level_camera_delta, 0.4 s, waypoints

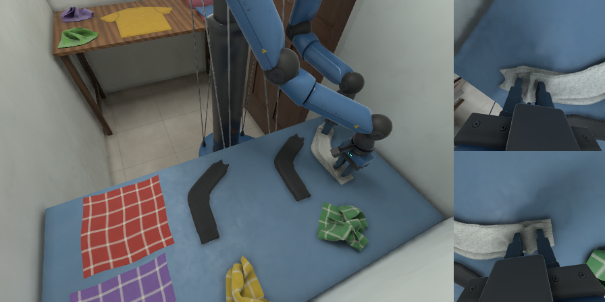R 435 673 436, 0 100 0, 43 0 -90, 27. L 433 673 638, 0 100 0, -49 1 -87, 27. Base. Camera 1444, 2 79 61, 100 -2 0

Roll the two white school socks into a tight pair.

R505500492500501500515 L504501507500501500515 B500500500
